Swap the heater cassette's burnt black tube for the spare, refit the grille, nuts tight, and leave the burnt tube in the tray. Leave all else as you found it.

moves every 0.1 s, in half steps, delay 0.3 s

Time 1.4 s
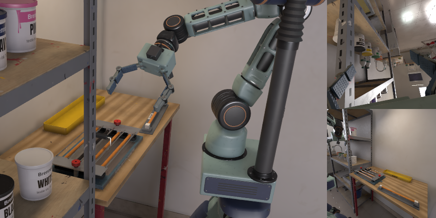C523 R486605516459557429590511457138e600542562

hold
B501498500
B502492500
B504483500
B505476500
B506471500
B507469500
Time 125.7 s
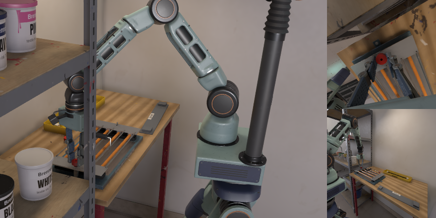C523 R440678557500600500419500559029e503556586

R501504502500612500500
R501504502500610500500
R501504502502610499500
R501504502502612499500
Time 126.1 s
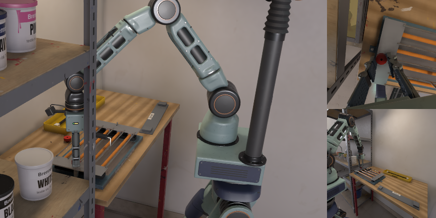C523 R440678557500600500490500600029e505554579

R501504502502610499500
R501504502502610499500
R502504503502612499500
R502504503502610499500
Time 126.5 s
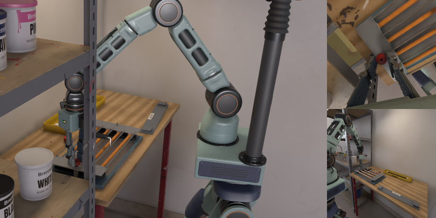C523 R440678556500600500567500575029e506553572

R502504503502610499500e502502476
R502504503502610499500
R502504503502612499500
R502504503502604499500
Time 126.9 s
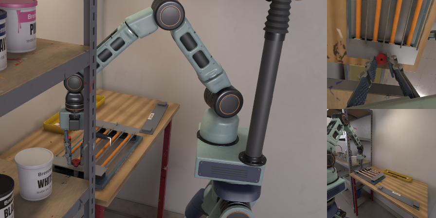C523 R440678556500600499600500500029e508553565

R502504503502564499500
hold
hold
hold
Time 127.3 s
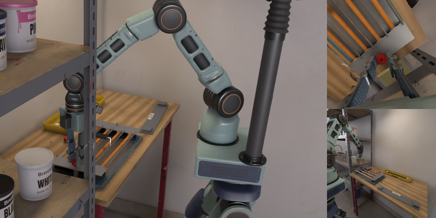C523 R440678556499600499572500430029e509554559

R502504503501506497510
R502504503501504497509
R501502502500462500500
R500500500500414500500
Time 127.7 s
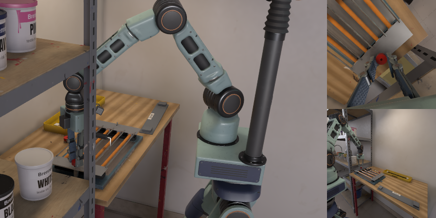C523 R440678556499600500568500427029e509554558

R500500500500392500500
R499500498500390500500
R500500500500388500500
R500498500499390498500
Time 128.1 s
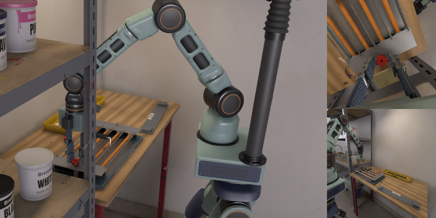C523 R440679557500600500591500458038e508554561

R500500500499388498500
R499500498498388501500
R500500500498388501500
R500498500500390500500
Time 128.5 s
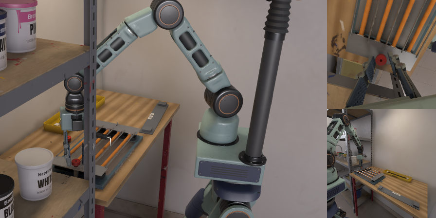C523 R440679557500600500592500539038e507553567

R500500500499390498500
R500500500499390498500
R500500500500390500500
R500500500500390500500
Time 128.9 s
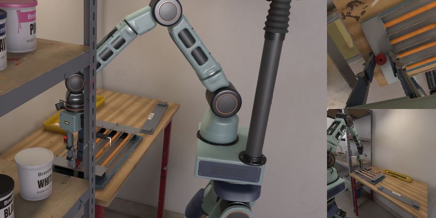C523 R440678557500600500532500595038e506553574

R500502500500388500500e491508540
R500500500498388501500
R500500500497390499500
R500500500500390500500
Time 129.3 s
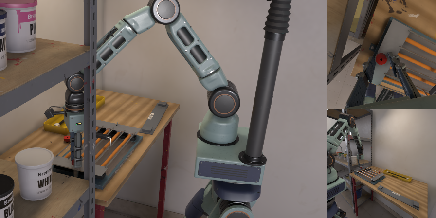C523 R440679557500600500451500587038e504554580

R499500498500390500500
R502500499500390500500
R500500500500390500500
R500500500500390500500
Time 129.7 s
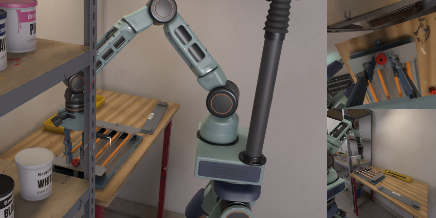C523 R440679557500600500402500522038e503556589

R500500500500390500500
R500500500498388501500
R500500500498388501500
R500500500500388500500
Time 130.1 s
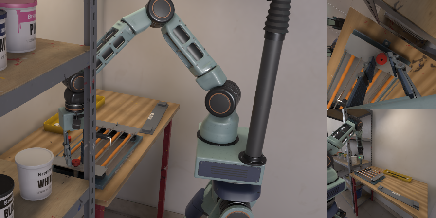C523 R440679557500600500418500443038e501559596

R499500498500390500500
R497500499500398500462e487530537
R498500501500428500500
R500500500
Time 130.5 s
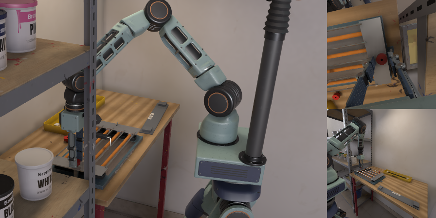C523 R440679557500600500487500401038e499564604

R501500502500534500500
R501500502500586500500
R501500502500608500500
R500500500500614500500
